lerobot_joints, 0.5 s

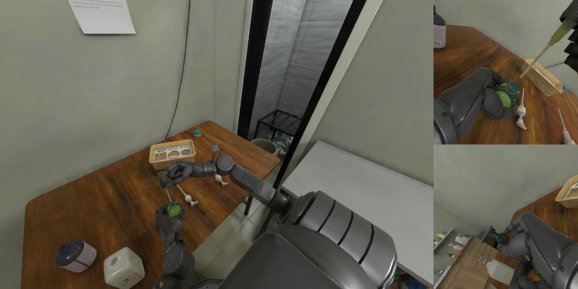R joints 3 36 -5 110 110 -48 21, 409 -139 255, -15 99 -5, 99 15 0, 11, tips 17 29 124, 16 66 125, 6 45 63, -10 43 55, -22 42 50. L joints 10 1 -63 94 -53 -57 143, 410 -136 75, 57 -71 -42, -78 -62 0, 56, tips 15 -8 125, 21 -75 126, 4 -82 125, -12 -78 122, -28 -90 109. Torso joints 321. Base. Head -42 38. Camera 65 -60 674, 57 -53 -63, -67 -74 1
{"right_j1.pos": 3.4, "right_j2.pos": 36.0, "right_j3.pos": -4.8, "right_j4.pos": 109.7, "right_j5.pos": 110.5, "right_j6.pos": -48.4, "right_j7.pos": 20.7, "right_grip.pos": 12, "right_thumb_x.pos": 17.0, "right_thumb_y.pos": 28.9, "right_thumb_z.pos": 124.3, "right_index_x.pos": 16.0, "right_index_y.pos": 65.6, "right_index_z.pos": 124.9, "right_middle_x.pos": 6.5, "right_middle_y.pos": 44.5, "right_middle_z.pos": 62.7, "right_ring_x.pos": -9.8, "right_ring_y.pos": 43.4, "right_ring_z.pos": 55.4, "right_little_x.pos": -21.9, "right_little_y.pos": 41.9, "right_little_z.pos": 50.4, "left_j1.pos": 10.0, "left_j2.pos": 1.2, "left_j3.pos": -62.6, "left_j4.pos": 93.6, "left_j5.pos": -53.3, "left_j6.pos": -56.8, "left_j7.pos": 142.6, "left_grip.pos": 58, "left_thumb_x.pos": 15.2, "left_thumb_y.pos": -7.6, "left_thumb_z.pos": 124.8, "left_index_x.pos": 20.8, "left_index_y.pos": -75.3, "left_index_z.pos": 125.6, "left_middle_x.pos": 4.4, "left_middle_y.pos": -82.0, "left_middle_z.pos": 125.4, "left_ring_x.pos": -12.2, "left_ring_y.pos": -78.3, "left_ring_z.pos": 122.1, "left_little_x.pos": -27.6, "left_little_y.pos": -90.2, "left_little_z.pos": 108.9, "t1.pos": 321.1, "forward.pos": 0.0, "left.pos": 0.0, "turn_left.pos": 0.0, "pan.pos": -41.9, "tilt.pos": 38.0}

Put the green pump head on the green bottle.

{"right_j1.pos": 3.4, "right_j2.pos": 36.0, "right_j3.pos": -4.8, "right_j4.pos": 109.7, "right_j5.pos": 110.4, "right_j6.pos": -48.3, "right_j7.pos": 20.7, "right_grip.pos": 0, "right_thumb_x.pos": 19.1, "right_thumb_y.pos": 48.9, "right_thumb_z.pos": 118.1, "right_index_x.pos": 18.5, "right_index_y.pos": 46.5, "right_index_z.pos": 118.1, "right_middle_x.pos": 6.5, "right_middle_y.pos": 44.6, "right_middle_z.pos": 62.7, "right_ring_x.pos": -10.0, "right_ring_y.pos": 43.7, "right_ring_z.pos": 55.2, "right_little_x.pos": -21.5, "right_little_y.pos": 41.9, "right_little_z.pos": 50.4, "left_j1.pos": 10.0, "left_j2.pos": 1.2, "left_j3.pos": -62.5, "left_j4.pos": 93.6, "left_j5.pos": -53.3, "left_j6.pos": -56.8, "left_j7.pos": 142.6, "left_grip.pos": 35, "left_thumb_x.pos": 16.8, "left_thumb_y.pos": -40.4, "left_thumb_z.pos": 118.6, "left_index_x.pos": 20.1, "left_index_y.pos": -56.5, "left_index_z.pos": 121.2, "left_middle_x.pos": 4.4, "left_middle_y.pos": -67.5, "left_middle_z.pos": 122.8, "left_ring_x.pos": -12.2, "left_ring_y.pos": -74.3, "left_ring_z.pos": 121.1, "left_little_x.pos": -27.4, "left_little_y.pos": -87.0, "left_little_z.pos": 110.1, "t1.pos": 321.1, "forward.pos": -0.1, "left.pos": 0.2, "turn_left.pos": 0.0, "pan.pos": -41.9, "tilt.pos": 38.0}
